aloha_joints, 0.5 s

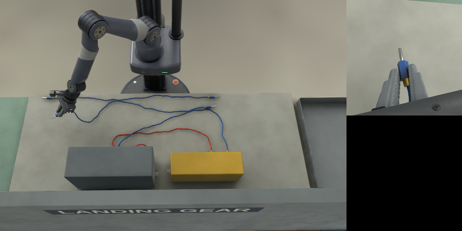R joints 48 53 90 82 -10 107, 421 -462 80, 27 -57 -78, -88 -47 4, 16. Torso joints 595. Base. Camera 1144 110 1547, -43 1 -90, 1 100 1
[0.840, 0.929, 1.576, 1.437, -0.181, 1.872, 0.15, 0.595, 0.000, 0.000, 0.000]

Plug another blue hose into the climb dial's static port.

[0.804, 0.887, 1.629, 1.593, 0.057, 1.484, 0.00, 0.595, 0.000, 0.000, 0.000]
